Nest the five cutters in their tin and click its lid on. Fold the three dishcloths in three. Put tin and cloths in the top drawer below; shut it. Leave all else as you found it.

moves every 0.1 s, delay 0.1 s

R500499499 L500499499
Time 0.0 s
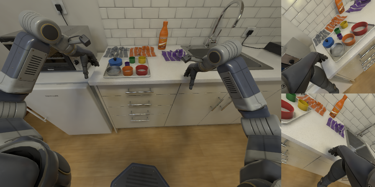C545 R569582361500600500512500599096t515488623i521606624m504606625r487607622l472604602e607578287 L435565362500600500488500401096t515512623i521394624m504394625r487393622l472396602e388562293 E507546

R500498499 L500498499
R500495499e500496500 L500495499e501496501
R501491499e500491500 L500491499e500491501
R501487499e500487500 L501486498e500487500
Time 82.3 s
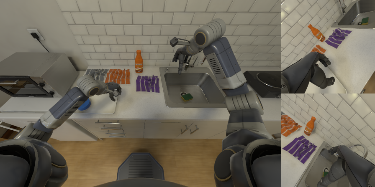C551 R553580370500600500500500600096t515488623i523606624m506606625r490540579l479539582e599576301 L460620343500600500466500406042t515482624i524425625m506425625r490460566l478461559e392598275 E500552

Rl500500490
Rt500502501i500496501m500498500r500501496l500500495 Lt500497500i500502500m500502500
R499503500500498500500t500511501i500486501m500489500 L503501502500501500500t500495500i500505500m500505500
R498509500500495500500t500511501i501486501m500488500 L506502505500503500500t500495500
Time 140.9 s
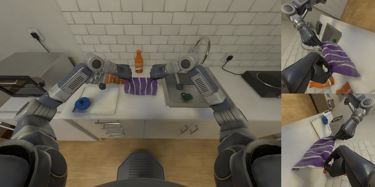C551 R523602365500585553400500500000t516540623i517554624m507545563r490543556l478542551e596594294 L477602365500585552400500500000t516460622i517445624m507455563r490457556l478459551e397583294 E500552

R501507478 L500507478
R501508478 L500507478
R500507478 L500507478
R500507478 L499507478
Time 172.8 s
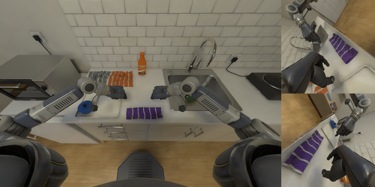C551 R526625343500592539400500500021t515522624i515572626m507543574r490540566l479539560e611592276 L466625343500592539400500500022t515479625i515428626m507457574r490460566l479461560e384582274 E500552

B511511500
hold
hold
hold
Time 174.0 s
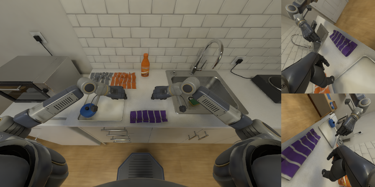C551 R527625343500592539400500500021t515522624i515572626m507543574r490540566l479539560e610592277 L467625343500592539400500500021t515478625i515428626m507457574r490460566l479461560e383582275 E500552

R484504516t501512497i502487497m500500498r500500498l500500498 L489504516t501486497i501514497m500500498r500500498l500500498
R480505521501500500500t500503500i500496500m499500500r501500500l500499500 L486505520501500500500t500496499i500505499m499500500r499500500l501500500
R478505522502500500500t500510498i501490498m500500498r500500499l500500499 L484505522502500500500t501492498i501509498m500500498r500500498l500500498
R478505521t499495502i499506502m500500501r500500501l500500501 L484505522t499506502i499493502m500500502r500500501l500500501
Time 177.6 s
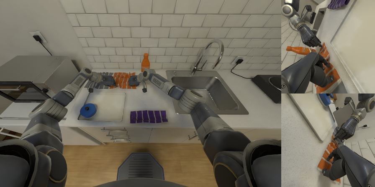C551 R485647392500590544400500500016t515525625i515569625m506543574r490540566l478539560e559590312 L438647391500590543400500500016t515475624i515431626m506457575r490460566l478461560e404588297 E500552

R500507498 L500507499
R500507498 L501508499
R500506498 L500506499
R500504498 L501504498
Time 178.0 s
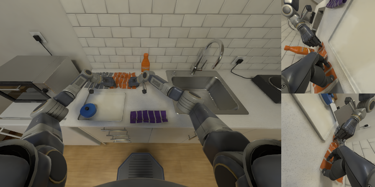C551 R485651392500590544400500500016t515525625i515569625m506543574r490540566l478539560e557591312 L437651391500590543400500500016t515475624i515431626m506457575r490460566l478461560e405589298 E500552

R500501498 L501502498
hold
hold
Rt501506500i500496500 Lt500496500i500505499
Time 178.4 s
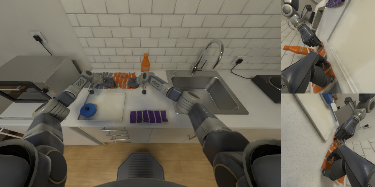C551 R484652392500590544400500500017t514524625i515568625m506543574r490540566l478539560e556591312 L437652392501590544400500500016t515475624i515432626m506457575r490460566l478461560e406589298 E500552

Rt501507500i500495500 Lt500495500i500506500
R500501499t501507500 L501501499
Rt501506500i501494500 Lt501496500i501505500
Rt501506500i501494500 Lt500496500i501507499
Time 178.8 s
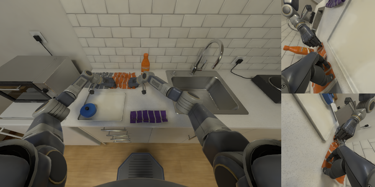C551 R484652392500590544400500500009t514530625i515565626m506543574r490540566l478539560e556591312 L437652392501590543400501500010t515471624i515436626m506457575r490460566l478461560e406589298 E500552

Rt501506500i501494500
Rt501506499i501493499 Lt500496500i501506500
Rt500506499i501492499 L500501499500500501500t500496500i500505500
Rt500506500i501493500 Lt500496500i500506500
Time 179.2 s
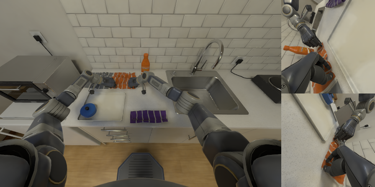C551 R484652392500590544400500500000t515537625i515560626m506543574r490540566l478539560e556591312 L438652392501590543400501501003t515467624i516441626m506457575r490460566l478461560e406589299 E500552

Rt500504500i501494500 Lt500496500i501507499
Rt500504500i501492499 Lt500496500i501508499
Rt500506500i501491498 Lt500496500i501508498
Ri501492498 Lt500496500
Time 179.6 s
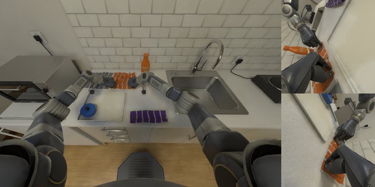C551 R484651392500590544400500500000t515542625i516555627m506543574r490540566l478539560e556591312 L438652392501590544400500501000t515462624i516446626m506457575r490460566l478461560e406589299 E500552

Rt500505499i501493498 Lt500495500i501506498
Rt501508497i502489496l501500499 Lt500494500
Rt502515494i503483493m500500497r500500497l501500497 Li500502499
Rt503520492i504478491 Lt502491497i502509497m500500499l500500499
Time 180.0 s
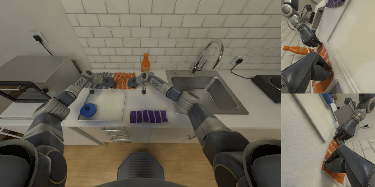C551 R484652392500590544400500500000t514543625i516552626m506543574r490540566l479539559e556591312 L438651392500590544400500501000t514461626i516446626m506457575r490460566l478461560e406589299 E500552

Rm500500497r500500497l501500497 Lt502484494i503516494m500500497r500500497l501500497
Rm500500497r500500497l501500497 Lt503480492i504521492
Rm500500497r500500497 Lm500500497r500500497l501499497
Rm500500497r500500497l500500498 Lm500500497r500500497l501500498
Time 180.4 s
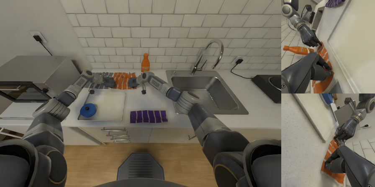C551 R484652392500590544400500500000t513543625i517551625m506543569r490540561l479539555e556591312 L438652392500590544400500501000t514461625i516447626m506457572r490460563l479461557e406589299 E500552

Rm500500497r500500497l500500498 Li504520492m500500497l500500498
Rm500500497l500501498 Lm500500497r500500497l500500498
Rm500500497r500501498 Lm500500497l500500498
Rm500501497l500501499 Lm500500497r500499497l500499498
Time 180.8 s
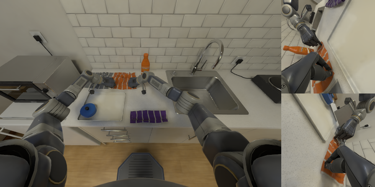C551 R484652392500590544400500500000t513543625i517551625m506543566r491540558l479540553e556591312 L438652392500590544400500501000t514461626i516448626m506457568r490460560l479460554e406589298 E500552

Rl500501499 Lm500500497l500499498
Rr499501499 Lm500500497r500499498
Rm500501499l500501499 Lr500499499l500499499
Rr500501499 Lm500499498l500499499
Rr500502499 Lr499499499
Lm500499499r499499499
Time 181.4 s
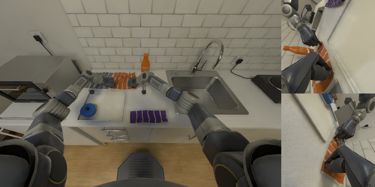C551 R484652392500590544400500500000t513543625i517551625m506545563r490542556l478542551e556591312 L438652392500590544400500501000t514461626i516448626m506456563r490458557l478458551e406589298 E500552

Lr500499499
Lr500498499
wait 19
L500501498
R501501499 L501501498
hold
R501501499 L501502498
R500501499 L502502498
hold
L502501498
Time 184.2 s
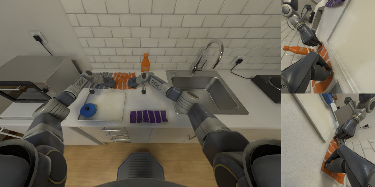C551 R484652392500590544400500500000t513542625i517550625m506545563r490543556l478542551e555591312 L438652392500590544400500500000t514461626i516448626m506455563r490457556l478458551e406589298 E500552

R500501498
R499501498
Rt504521492
hold
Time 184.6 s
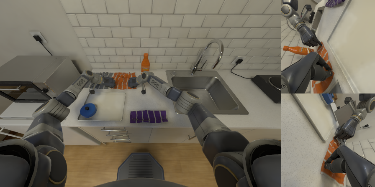C551 R483652392500590544400500500000t513542625i517550625m506545563r490543556l478542551e555591312 L438652392500590544400500500000t514461626i516448626m506455563r490457556l478458551e406589298 E500552

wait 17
R500498499 L502499498
R500496499 L502496498
R501491499 L501492499t502481493i503517493
R502486498 L500487498t502486495i502511496
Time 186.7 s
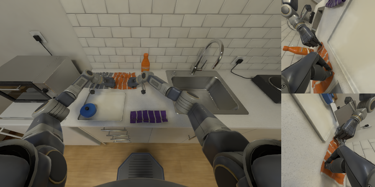C551 R483651392500590543400500500000t513542625i517550625m506545563r490543556l478542551e555591312 L439651391500590543400500500000t514462626i516448626m506455563r490457556l478458551e405589298 E500552

R502485497 L501485498t501488496i501510497
R501486498e502491504 L501485498
R501486499t502501499i500501500m500499503r500499502l500499502 L501485499m500500501r500501501
R501486499t502500499i500502500m500498507r500498505l501498505 L501487499
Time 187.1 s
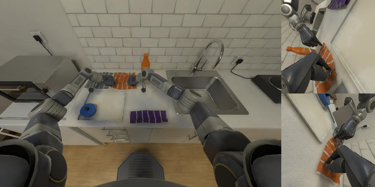C551 R483646392500590544400500500000t513542625i517550625m506545563r490543556l478542551e558588313 L438646391500590543400500500000t514462626i517449626m506455563r490457556l478458551e403587297 E500552

R501490498t502502498i501499499m500499508r500498507l501498506 L501490499t502486496i502510497
R501493498t501505498i501495499m500500505r500499504l501499504 L501492498
R501496499m500500501r500500501l500500501
Rm500500499r500501499l500501499 L501498499
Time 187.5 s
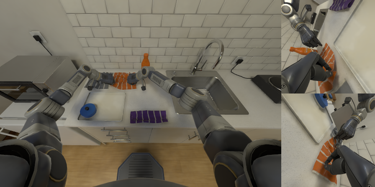C551 R483641392500590544400500500000t514541624i517553626m506544570r490541562l479539557e559587314 L438641391500590543400500500000t515462626i517448626m506455564r490458557l478458551e402586297 E500552

Rm500500498
R501499498r500500499l500501499
hold
hold
R501500498t501499499i500502500m500500501r500500501l501499501
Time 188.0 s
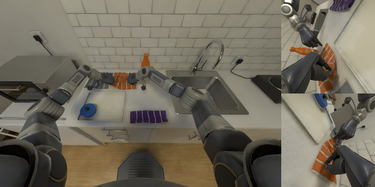C551 R483641392500590544400500500000t514541624i517552626m506544569r490541561l478540555e559587314 L438641392500590543400500500000t515462626i517448626m506455564r490458557l478458551e402585297 E500552

R501501498499501500500t501488500i499513501m500500504r500500502l501499503
R502503499498501501500t501481500i498520500m500500505r500499505l501498503
R502505499498501501500m500500504r500499503
R502506498497501500500r500500502l500500502
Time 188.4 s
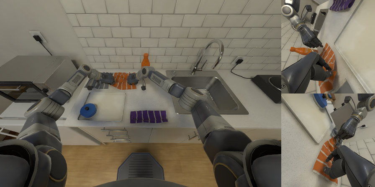C551 R483642392500591542400500501012t515528624i516566626m506544573r490540565l479539558e559587314 L438641392500590543400500500000t515462626i517448626m506455564r490458557l478458551e402586297 E500552

R501505498497501500500
R502505499498501501500
R502505498498501501500
R502505498497502500500
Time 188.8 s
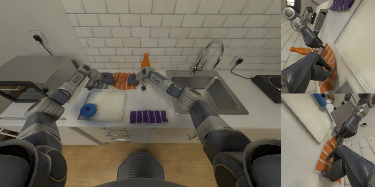C551 R484645392500592538400499503021t515522624i516572626m506544574r490541566l479539560e557587313 L438641392500590543400500500000t515462626i517448626m506455564r490458557l478458551e402586297 E500552

R502505498497502500500t500501500i499499500
R502503498
R501502498499500501500
hold
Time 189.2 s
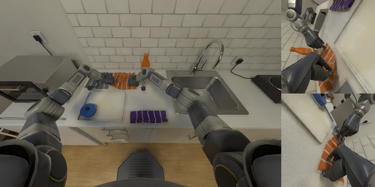C551 R484647392501594535400499505020t515522624i515572626m506544574r490541566l479539560e555588313 L438641391500590543400500500000t515462626i517448626m506455564r490458557l478458551e402586297 E500552

R501500498
hold
hold
R501500499
R501502499
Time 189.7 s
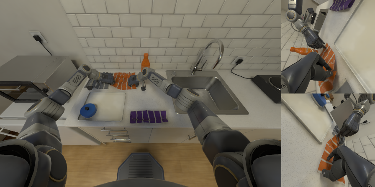C551 R484648392500594534400498505020t515523624i515571626m506544574r490541566l479539560e555588313 L438641392500590543400500500000t515462626i517448626m506455564r490458557l478458551e402586297 E500552

R501504498
R502506498
R501506498
R501505498
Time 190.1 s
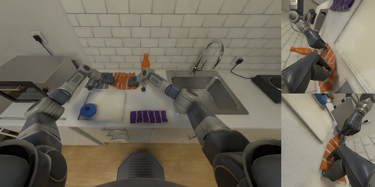C551 R484650392500594534400498505020t515523624i515571626m506544574r490541566l479539560e554589313 L438641392500590543400500500000t515462626i517448626m506455564r490458557l478458551e402586297 E500552

R501504498
R501503498
hold
Ri500499499 L501500499
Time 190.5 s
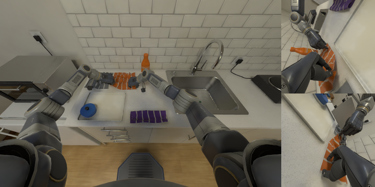C551 R484652392500594535400498505020t514522624i515571626m506544574r490541566l479539560e553589313 L438641392500590543400500500000t515462626i517448626m506455564r490458557l478458551e402586298 E500552

Rt502500500
hold
Rt501504500i500496500
hold
Ri500496500
Rt501504500i500496500
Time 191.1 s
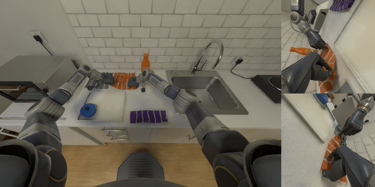C551 R484652392501594535400499505018t514523624i515568625m506544574r490541566l479539560e552589313 L438641392500590543400500500000t515462626i517448626m506455564r490458557l478458551e402586298 E500552

R501502499t501504500i500495500
Rt501505500
Ri501495500
Rt502505500i501494500
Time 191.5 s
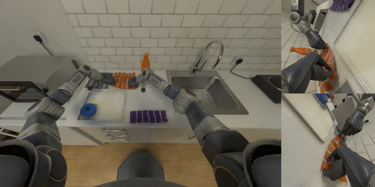C551 R484652392500594535400498505013t513526624i515564626m506544574r490541566l479539560e552589313 L438641392500590543400500500000t515462626i517448626m506455564r490458557l478458551e402586298 E500552

Rt502505500
Rt501504500i501493500
Rt501505500i501492499
Rt500505500i501491499
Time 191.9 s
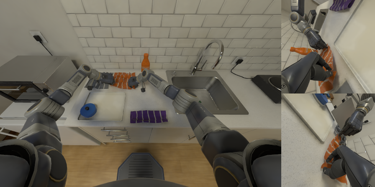C551 R483652392500594535400498505007t514531624i515562626m506544574r490541566l479539560e552589313 L438641392500590543400500500000t515462626i517448626m506455564r490458557l478458551e402586297 E500552

Rt500504500i501491499
Rt500505500i501492499
Rt500505500i501491498
Rt500505500i501491498
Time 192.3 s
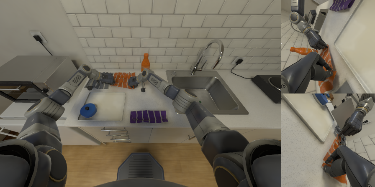C551 R483652392499594535400498505000t515536624i516556627m506544574r490541566l479539560e552589313 L438641392500590543400500500000t515462626i517448626m506455564r490458557l478458551e402586297 E500552

Rt501505500 Lt501487496
Rt501506500
Rt501507500
Rt501507499
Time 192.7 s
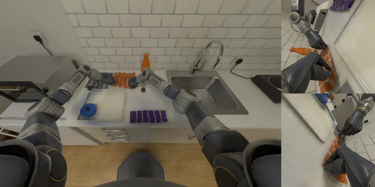C551 R484652392500594535400498505000t514539625i517550625m506544574r490541566l479539560e552589313 L438641392500590543400500500000t515462626i517448626m506455564r490458557l478458551e402586298 E500552

Rt502507498
Rt502516494i502487495m500500498r500500498l500500498
Rt504524491i504479491m500500497r500500497
Rt504526490i504477489m500500497l501500497
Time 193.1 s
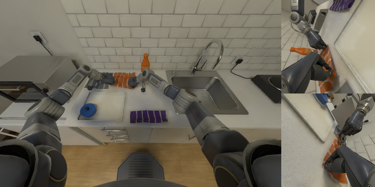C551 R484652392500594535400498505000t513542625i517551625m506544574r490541565l479539559e552589313 L438641392500590543400500500000t515462626i517448626m506455564r490458557l478458551e402586298 E500552

Rt505525490m500500497r500500497
Rm500500497r500500497l501501497
Rm500500497
Rm500500497r500500497l500500498
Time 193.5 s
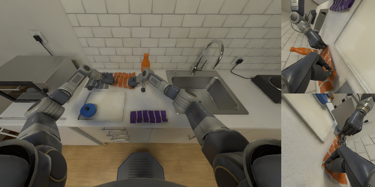C551 R484652392500594535400498505000t511543625i518549625m506544569r490541562l479539556e552589313 L438641392500590543400500500000t515462626i517448626m506455564r490458557l478458551e402586297 E500552

Rm500500497l500500498
Rm500500497r499501497l500500498
R503501498m500500497l500501498
R503498498
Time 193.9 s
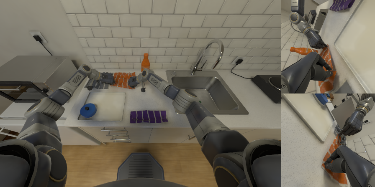C551 R484652392500594535400498505000t511543625i518549625m506544565r490541558l479540553e552589313 L438641392500590543400500500000t515462626i517448626m506455564r490458557l478458551e402586297 E500552

R503494498m500501498r500501498l500501499
R503491499l500501499
R501489499t506518494i502485493r500501499l500501499
R501488498t506520493i502483492r500501499
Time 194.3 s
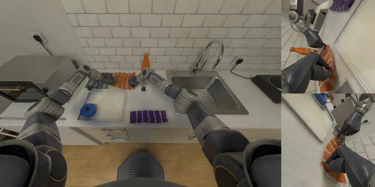C551 R484649392500594534400498505000t510544625i518549625m506545563r490542556l478541551e553589313 L438641391500590543400500500000t515462626i517448626m506455564r490458557l478458551e402586297 E500552

R502488498t507522492i503480491
R502489499t507525490i504478489
R501491499
R501494499t505500500i499502501m500499504r500499504l501499503
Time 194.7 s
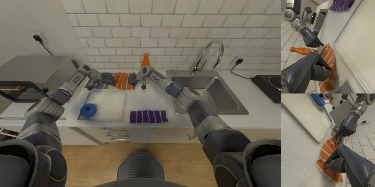C551 R484645392500594534400498505000t510544625i517548625m506545563r490543556l478542551e555587314 L438641391500590543400500500000t515462626i517448626m506455564r490458557l478458551e402586297 E500552

Rm500499507r500498506l501498505
R501498498t505504498i501497499m500499507r500498507l501498506
Rt503504498i501497499l500499503
Ri501496499
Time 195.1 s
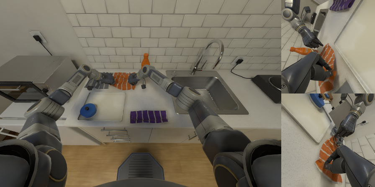C551 R484644392500594534400498505000t512542625i517551626m506544570r490540562l479539557e555587314 L438641391500590543400500500000t515462626i517448626m506455564r490458557l478458551e402586297 E500552

Rt503505498i501496499r500501499
Rm500500499l500500499
R500500498t503499499i500503500m500500501r500501500l501500500
R500500497499501500500t503487501i499515502m500500502r500500502l501500502
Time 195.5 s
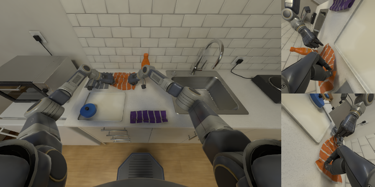C551 R484644392500594534400498505000t512541624i518550625m506544570r490541562l478539556e555587314 L438641391500590543400500500000t515462626i517448626m506455564r490458557l478458551e402586297 E500552

R499501497498501500500t502481500i498523502m500500504r500499503l500500502
R498501496497501500500t501483500i498521500r500499503l500500502
R497501496497502500500
R498502496497502500500i499504498
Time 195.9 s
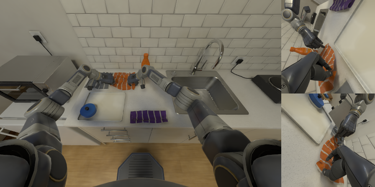C551 R483645391501595531400499507019t514523624i516570627m506544574r490540565l479539559e554586314 L438641391500590543400500500000t515462626i517448626m506455564r490458557l478458551e402586297 E500552

R498502496497502500500l500500501
R498501495497502500500
R498501495498501500500t500501500i499499499
R498502496498501500500t501501500
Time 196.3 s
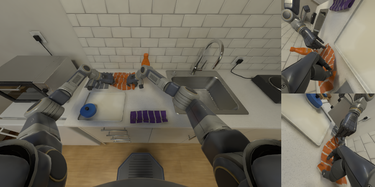C551 R482646390502596526400499510022t514521624i516573626m506544574r490540566l479539560e552586314 L438641391500590543400500500000t515462626i517448626m506455564r490458557l478458551e402586297 E500552

R498502496497502501500
R498501496497502501500
R499501496498501500500
R500500497
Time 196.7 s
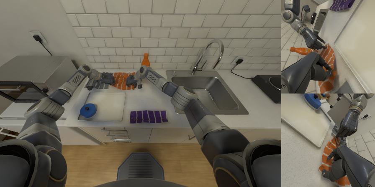C551 R480647389502597522401499512021t515522624i515572625m506544574r490540566l478539560e550586314 L438641391500590543400500500000t515462626i517448626m506455564r490458557l478458551e402586297 E500552

hold
R501499498500500500500
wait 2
R501501498
R501502498
R501504498
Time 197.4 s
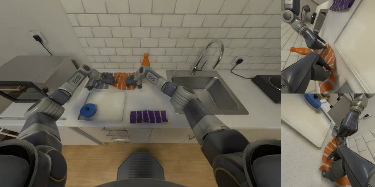C551 R480648389502598522401500512021t515522624i515572625m506544574r490540566l478539560e549586314 L438641391500590543400500500000t515462626i517448626m506455564r490458557l478458551e402586297 E500552

R501506498
R501507498
R502507498
R502505498
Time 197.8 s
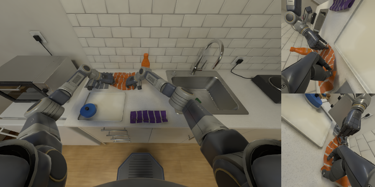C551 R480650389502598522401500512021t515522624i515572625m506544574r490540566l478539560e547586314 L438641391500590543400500500000t515462626i517448626m506455564r490458557l478458551e402586297 E500552

R501502498
R501502498
Ri500500501
hold
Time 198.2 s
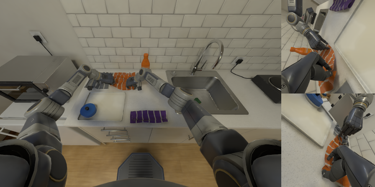C551 R480652389502598522401500512021t515521624i515572625m506544574r490540566l478539560e546587314 L438641392500590543400500500000t515462626i517448626m506455564r490458557l478458551e402586297 E500552

hold
Rt500504500i500496500
Rt501511498i501490498m500500497r500500498l500500498
Rt501517497i502484496r500500497l501500497
Rt502517496i503484495m500500497
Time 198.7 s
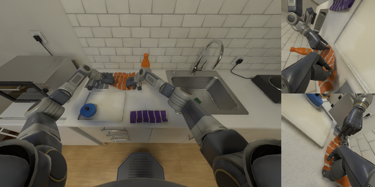C551 R480652389502597522401499512017t515524624i515568625m506544573r490540566l478539559e546587314 L438641392500590543400500500000t515462626i517448626m506455564r490458557l478458551e402586298 E500552

Ri502489497m500500497r500500497l501501497
Rt501508498m500500497r500500497
Ri500495499m500500497l500500498
Rt501505499i500494499m500500497r500500497l500500498
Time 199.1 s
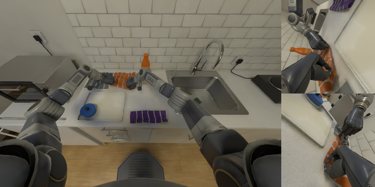C551 R480652389502598522401499512000t516539621i518555622m507544569r490540562l479540556e546587313 L439641391500590543400500501000t515461626i517448626m506455564r490458557l478458551e402586297 E500552

Rt501506498i501493498m500500497l500500498
R502499498t501508498i501492498m500500497r500501497l500501498
R502497498m500500497l500501498 L501498499
R502494498501499500500t501509498i501491497m500501498e504496502 L501496498
